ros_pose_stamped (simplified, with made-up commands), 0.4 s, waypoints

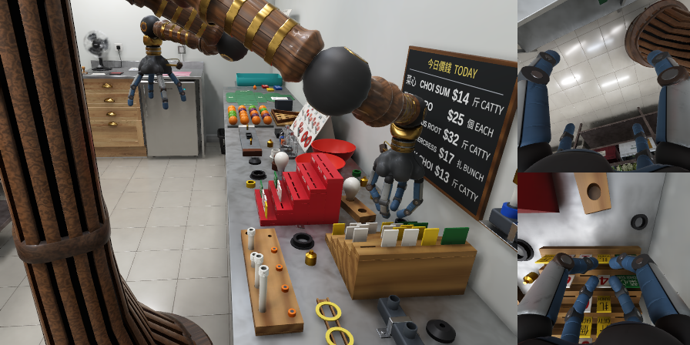R 696 -413 111, 0 0 -100, 35 -94 0, 36, tips 0 -28 179, 28 0 179, 0 28 179, -28 0 179. L 299 503 278, 0 0 -100, 0 -100 0, 195, tips 0 110 179, 110 0 179, 0 -110 179, -110 0 179. Base. Camera -86 -1006 602, 46 79 -39, 87 -50 2
right_pose: {position: {x: 0.6958, y: -0.4126, z: 0.1108}, orientation: {x: -0.984, y: -0.176, z: -0.001, w: 0.002}}
right_gripper: {position: 0.0359}
right_thumb: {thumb_x: 0.0000, thumb_y: -0.0277, thumb_z: 0.1788}
right_index: {index_x: 0.0276, index_y: -0.0002, index_z: 0.1790}
right_middle: {middle_x: 0.0002, middle_y: 0.0278, middle_z: 0.1785}
right_ring: {ring_x: -0.0276, ring_y: 0.0001, ring_z: 0.1788}
left_pose: {position: {x: 0.2993, y: 0.5027, z: 0.2780}, orientation: {x: -1.000, y: 0.000, z: 0.001, w: 0.001}}
left_gripper: {position: 0.1954}
left_thumb: {thumb_x: 0.0000, thumb_y: 0.1097, thumb_z: 0.1789}
left_index: {index_x: 0.1097, index_y: 0.0000, index_z: 0.1788}
left_middle: {middle_x: 0.0000, middle_y: -0.1098, middle_z: 0.1788}
left_ring: {ring_x: -0.1098, ring_y: 0.0000, ring_z: 0.1788}
base: {forward: 0.0000, left: 0.0000, turn_left: 0.000}

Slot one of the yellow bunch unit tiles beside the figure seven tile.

right_pose: {position: {x: 0.6972, y: -0.4115, z: 0.0780}, orientation: {x: -0.984, y: -0.179, z: -0.001, w: 0.002}}
right_gripper: {position: 0.0240}
right_thumb: {thumb_x: 0.0000, thumb_y: -0.0204, thumb_z: 0.1789}
right_index: {index_x: 0.0198, index_y: -0.0002, index_z: 0.1792}
right_middle: {middle_x: 0.0002, middle_y: 0.0215, middle_z: 0.1787}
right_ring: {ring_x: -0.0210, ring_y: 0.0001, ring_z: 0.1790}
left_pose: {position: {x: 0.2991, y: 0.5030, z: 0.2780}, orientation: {x: -1.000, y: 0.000, z: 0.000, w: 0.000}}
